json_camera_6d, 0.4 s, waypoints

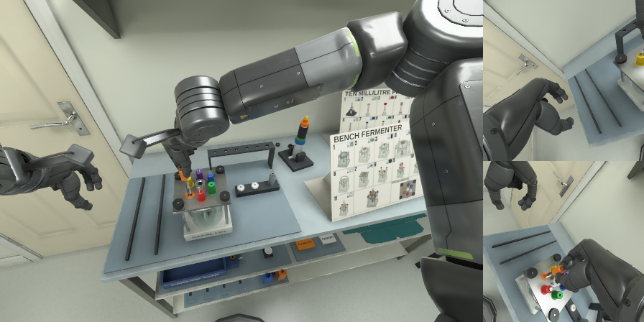R -140 21 458, -1 73 69, -68 -51 53, 5, tips 15 32 124, 16 59 126, 7 45 63, -10 42 56, -22 42 51. L -338 75 426, -1 73 69, 30 66 -69, 40, tips 15 -19 124, 24 -74 126, 6 -74 125, -10 -40 66, -21 -39 59. Base. Head -13 41. Camera 1404, 1 -73 -68
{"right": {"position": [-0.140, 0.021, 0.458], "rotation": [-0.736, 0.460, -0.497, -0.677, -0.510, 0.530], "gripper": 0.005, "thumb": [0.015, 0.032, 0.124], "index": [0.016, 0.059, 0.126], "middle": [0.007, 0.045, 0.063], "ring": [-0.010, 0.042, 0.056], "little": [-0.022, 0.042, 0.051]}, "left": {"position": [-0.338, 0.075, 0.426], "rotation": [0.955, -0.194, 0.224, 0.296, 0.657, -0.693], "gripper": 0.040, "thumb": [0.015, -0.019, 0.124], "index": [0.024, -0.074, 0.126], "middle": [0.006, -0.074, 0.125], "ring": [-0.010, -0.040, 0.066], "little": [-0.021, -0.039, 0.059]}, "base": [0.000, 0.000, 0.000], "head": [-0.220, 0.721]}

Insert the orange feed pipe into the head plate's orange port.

{"right": {"position": [-0.140, 0.025, 0.461], "rotation": [-0.736, 0.456, -0.500, -0.676, -0.528, 0.514], "gripper": 0.000, "thumb": [0.017, 0.048, 0.119], "index": [0.018, 0.044, 0.121], "middle": [0.007, 0.044, 0.064], "ring": [-0.011, 0.042, 0.057], "little": [-0.021, 0.041, 0.051]}, "left": {"position": [-0.337, 0.075, 0.426], "rotation": [0.955, -0.194, 0.225, 0.297, 0.657, -0.693], "gripper": 0.040, "thumb": [0.015, -0.019, 0.124], "index": [0.024, -0.074, 0.126], "middle": [0.006, -0.074, 0.125], "ring": [-0.010, -0.040, 0.066], "little": [-0.021, -0.039, 0.059]}, "base": [0.000, 0.000, 0.000], "head": [-0.217, 0.721]}
